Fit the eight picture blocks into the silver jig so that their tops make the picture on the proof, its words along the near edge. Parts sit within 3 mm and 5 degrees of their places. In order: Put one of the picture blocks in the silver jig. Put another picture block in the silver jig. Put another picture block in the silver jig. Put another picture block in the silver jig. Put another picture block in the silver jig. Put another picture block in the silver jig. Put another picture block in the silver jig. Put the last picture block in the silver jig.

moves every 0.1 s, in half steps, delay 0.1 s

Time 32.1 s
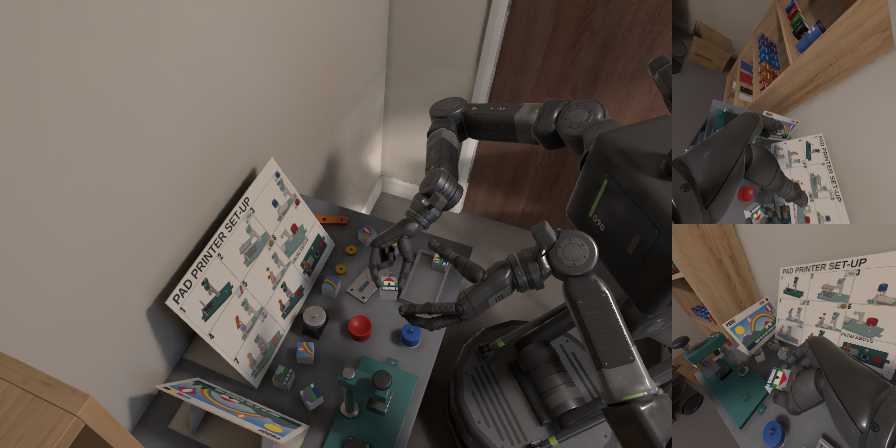C552 R521734399498565424400500503017t515524624i515567625m507545562r490542556l478542551e567719509 L528677363418523552544468584096t515512623i521394624m504394625r487393622l472396602e603687293

R535498532500460500500e530450554
R535502532500458500500
R535502532500458500500
R535502532500460500500
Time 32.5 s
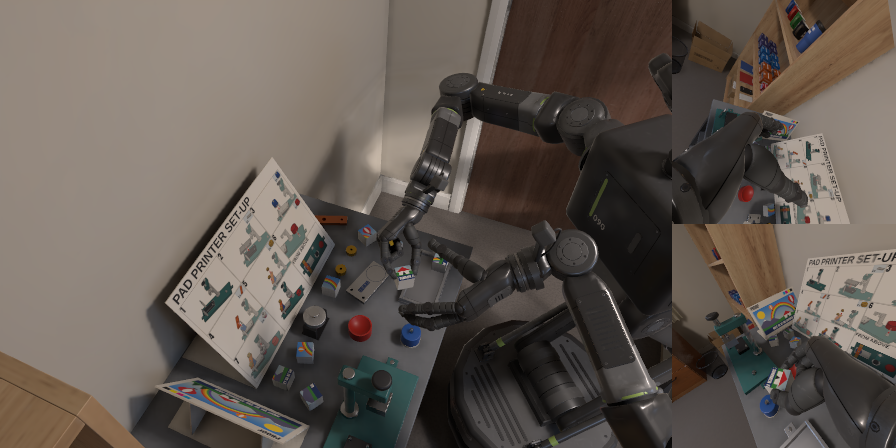C552 R529734406519565426403500474017t515524624i515567625m507545562r490542556l478542551e573710520 L528677363418523552544468584096t515512623i521394624m504394625r487393622l472396602e603686293

R536504531500460500500
R538508532501458498500
R539512530501458498500
R539516530500458500500
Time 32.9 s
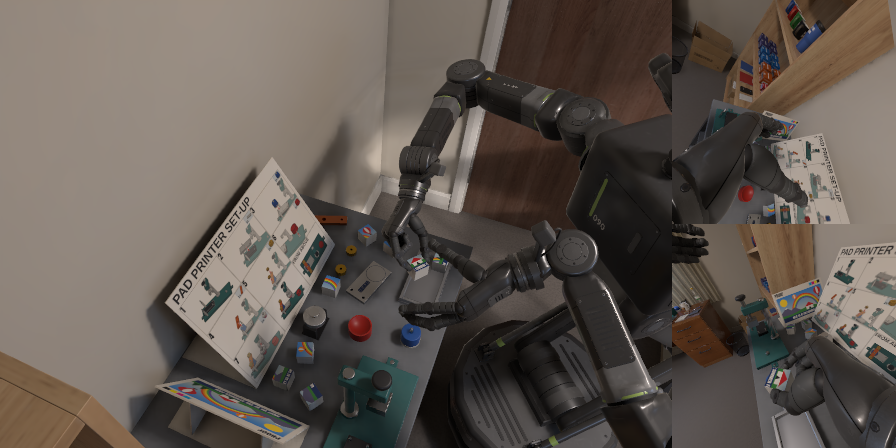C552 R537736413539565435414500449017t515524624i515567625m507545562r490542556l478542551e577704525 L528677363418523552544468584096t515512623i521394624m504394625r487393622l472396602e603686293

R539522530498458499500
R536532526498458499500
R531542519500458500500
R523554513499458502500
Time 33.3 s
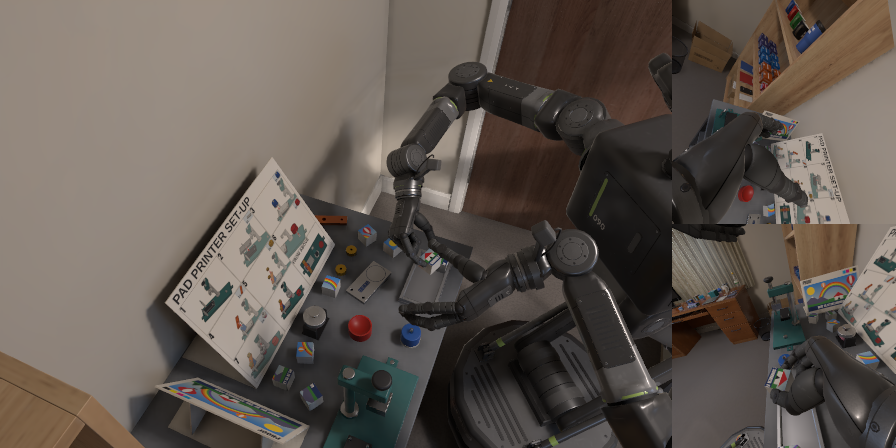C552 R545742419556564448432500427017t515524624i515567625m507545562r490542556l478542551e579707526 L528677363418523552544468584096t515512623i521394624m504394625r487393622l472396602e603686293

R516562508499458502500
R511564505500462500500
R508554502500470500500
R506534501500482500500
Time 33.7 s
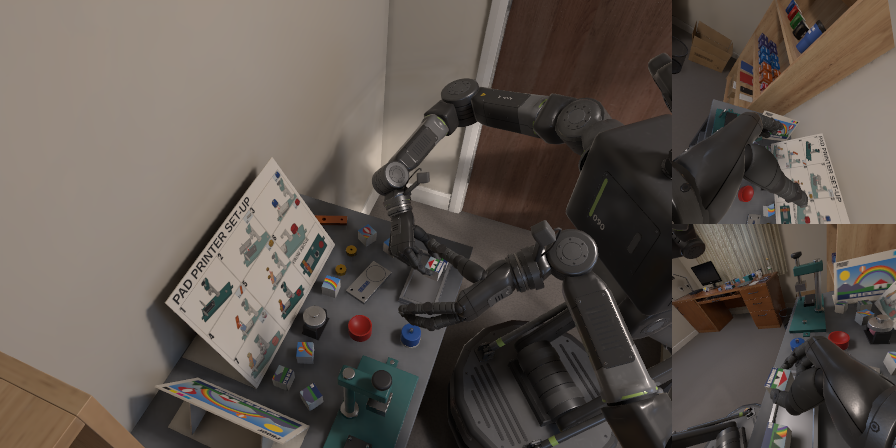C552 R548754422568564465454500411017t515524624i515567625m507545562r490542556l478542551e575715520 L528677363418523552544468584096t515512623i521394624m504394625r487393622l472396602e603686293

hold
hold
R503498499502500501500
hold
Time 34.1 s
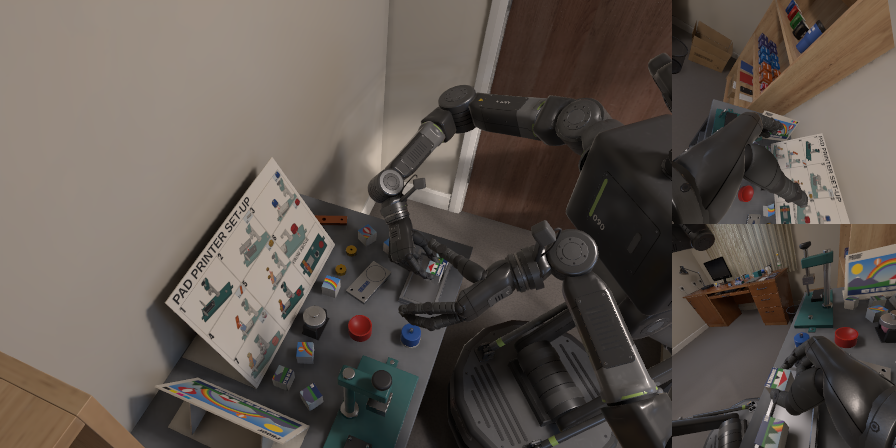C552 R548757422570564468459499409017t515524624i515567625m507545562r490542556l478542551e574718517 L528677363418523552544468584096t515512623i521394624m504394625r487393622l472396602e603686293

hold
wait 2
R502496496
hold
hold
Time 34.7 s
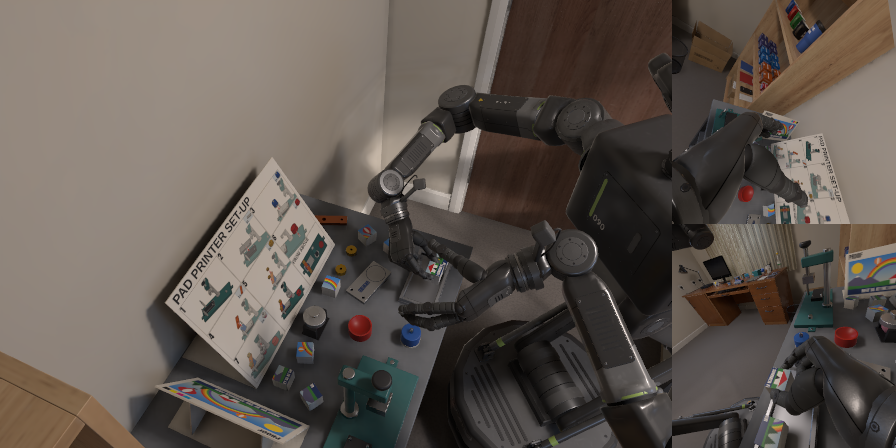C552 R548757422570564469459500409017t515524624i515567625m507545562r490542556l478542551e574717517 L528677363418523552544468584096t515512623i521394624m504394625r487393622l472396602e603686293

hold
R501510503
R500524504
R501530503
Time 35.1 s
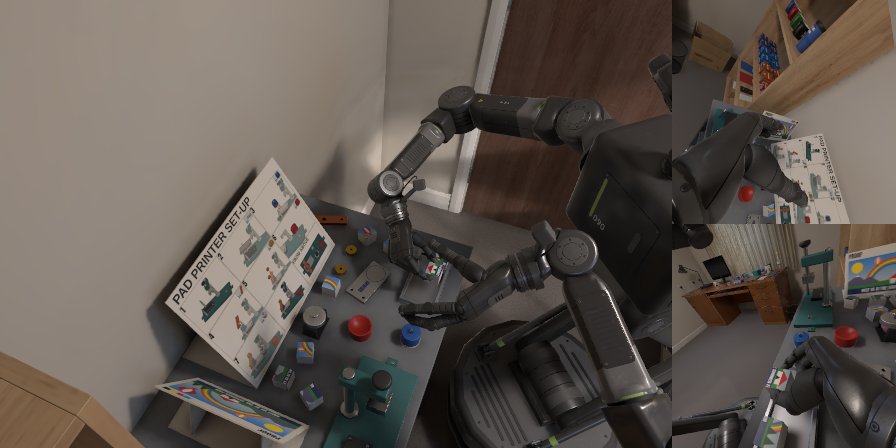C552 R548759422570564469459500409017t515524624i515567625m507545562r490542556l478542551e574718517 L528677363418523552544468584096t515512623i521394624m504394625r487393622l472396602e603686293

R502526501
R503522499
R505520498
R508518497
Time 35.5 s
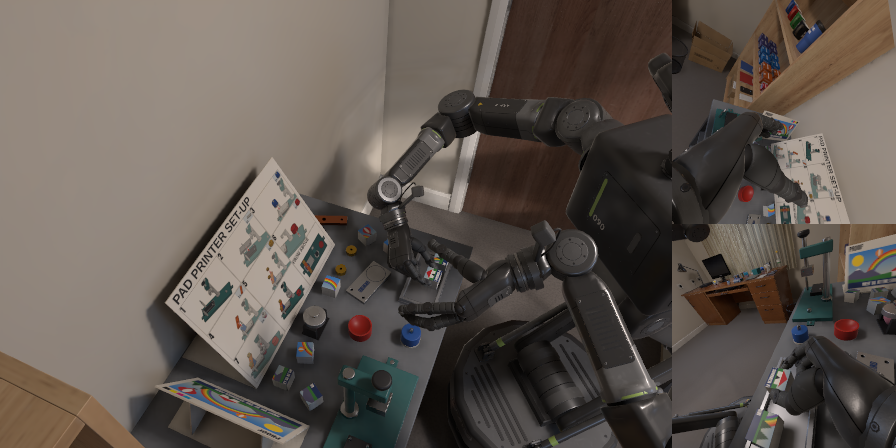C552 R548764422570564468459500409017t515524624i515567625m507545562r490542556l478542551e574720516 L528677363418523552544468584096t515512623i521394624m504394625r487393622l472396602e603686293

R508514497
R505508498
hold
hold
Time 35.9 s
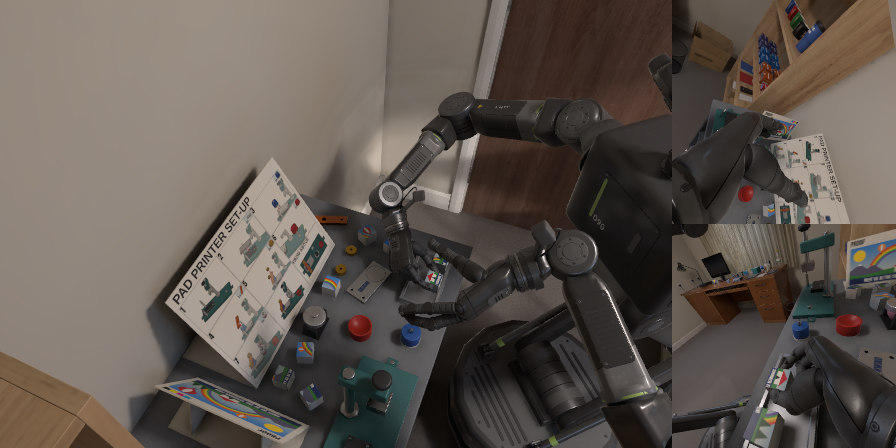C552 R549767422570564468459500409017t516524624i515567625m507545562r490542556l478542551e575722515 L528677363418523552544468584096t515512623i521394624m504394625r487393622l472396602e603686293

Rt503530490i505471489r500501500
Rt501511498i501490498
Rt500499500i501500500r500499500
Rt500499500i501501500r500499500
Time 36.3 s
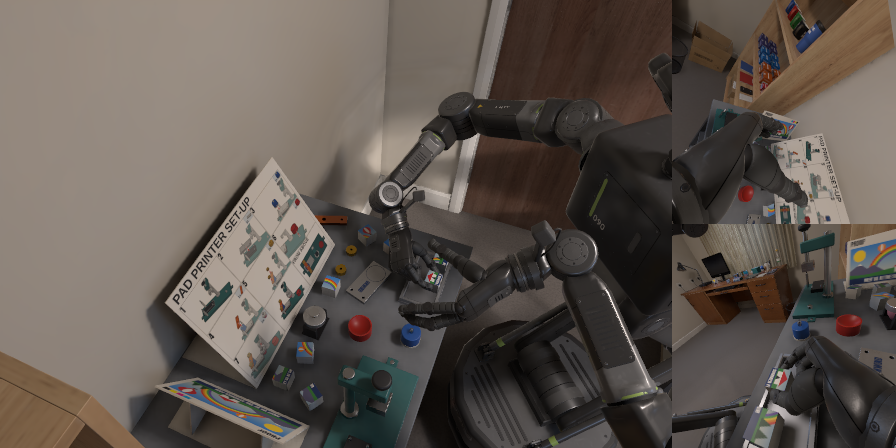C552 R549767422570564469459500409018t515523624i515568625m507545562r490543556l478542551e575722515 L528677363418523552544468584096t515512623i521394624m504394625r487393622l472396602e603686293

Rt500498500i501501500
Rt500498500i500502500
Rt500495500i500505500m500500502r500500501l500499501
Rt500495500i500507500m500499506r500499504
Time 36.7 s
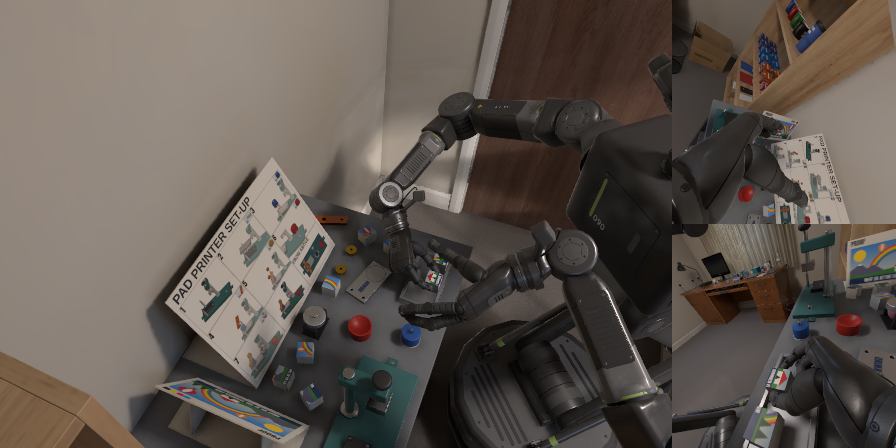C552 R549767422570564469459500409022t515521624i515571626m507545562r490542556l478542551e575722515 L528677363418523552544468584096t515512623i521394624m504394625r487393622l472396602e603686293

Rt500497500i500504500m500499508l501498505
Rm500499507r500499507l501499503
R501496498t500501500m500500506l501499506
R503484499r500500504
